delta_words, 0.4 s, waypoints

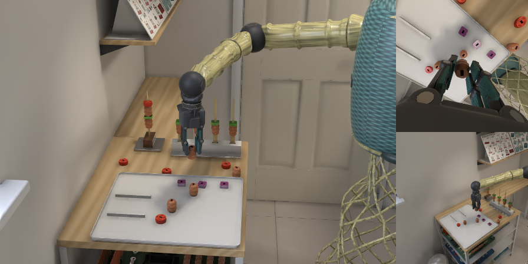R -25 850 1664, -1 100 0, 97 1 24, 31. Base. Camera 1049, 0 43 90, 100 0 0

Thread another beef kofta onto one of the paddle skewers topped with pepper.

R right 46 up 42 away 83 ccw 14 close 8 B500500500
